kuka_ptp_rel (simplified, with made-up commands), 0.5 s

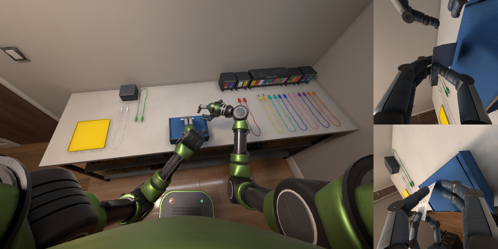R joints 6 6 104 72 -73 115, 587 -90 960, 31 57 -76, -36 -67 -64, 24, tips 0 -21 145, 12 20 147, -12 20 147. L joints -44 -1 117 -24 -94 43, 530 -5 980, 95 11 -30, -30 -3 -95, 0, tips 0 2 142, 12 -7 148, -12 -7 148. Torso joints 628. Base. Head 0 58. Camera 102 -1 1619, 53 0 -85, 0 -100 0

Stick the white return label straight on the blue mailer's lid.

R: GRIP(24.7)
L: PTP_REL {A1 -0.45, A2 -0.01, A3 -0.08, A4 -0.21, A5 -0.01, A6 0.14}
